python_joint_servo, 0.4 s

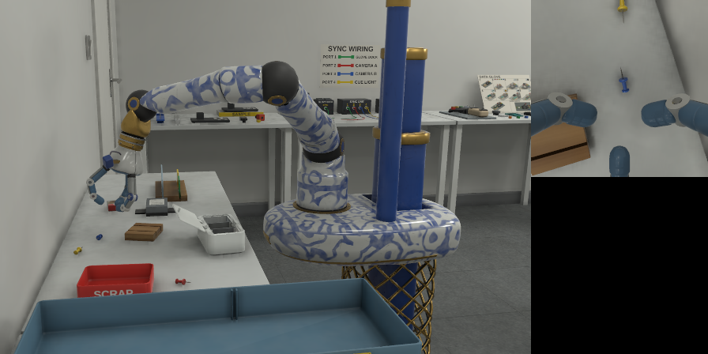R joints 125 -56 103 95 70 62 20, 619 77 77, 32 4 -95, 51 -85 14, 41, tips 0 -29 132, 25 14 133, -25 14 133. Torso joints 382. Base. Camera 594 1426 451, -25 -94 -22, -97 25 1
arm.servo_j([2.186, -0.978, 1.802, 1.666, 1.216, 1.083, 0.356])
arm.gripper.move(0.041)
arm.move_thumb(0.000, -0.029, 0.132)
arm.move_index(0.025, 0.014, 0.133)
arm.move_middle(-0.025, 0.014, 0.133)
torso.move(0.382)
base.move(0.000, 0.000, 0.000)

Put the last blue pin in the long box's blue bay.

arm.servo_j([2.234, -1.007, 1.843, 1.633, 1.233, 1.070, 0.303])
arm.move_middle(-0.024, 0.014, 0.133)
